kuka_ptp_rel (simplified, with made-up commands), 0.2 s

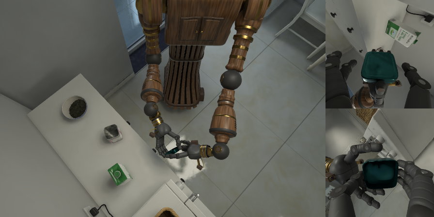R joints 8 -1 97 49 -39 81, 685 -115 177, 85 48 -20, 26 -73 -63, 75, tips 0 -44 145, 23 47 146, 0 48 147, -23 47 147. L joints 53 -12 36 -129 84 -58, 693 -103 175, -4 -85 -53, 46 -49 75, 109, tips 0 64 146, 23 -89 139, 0 -63 147, -23 -89 139. Torso joints 808. Camera 829 -158 1249, -32 -1 -95, -2 100 0

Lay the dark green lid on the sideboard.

R: PTP_REL {A1 -0.17, A2 -0.07, A3 0.25, A4 -0.08, A5 -0.01, A6 0.03}
R: GRIP(60.1)
L: PTP_REL {A1 -0.38, A2 -0.08, A3 0.80, A4 -0.16, A5 0.25, A6 0.30}
L: GRIP(115.5)
L: SET_thumb({thumb_x 0.0, thumb_y -0.9, thumb_z -0.5})
L: SET_index({index_x 0.0, index_y -5.0, index_z -3.3})
L: SET_ring({ring_x 0.0, ring_y -5.0, ring_z -3.3})
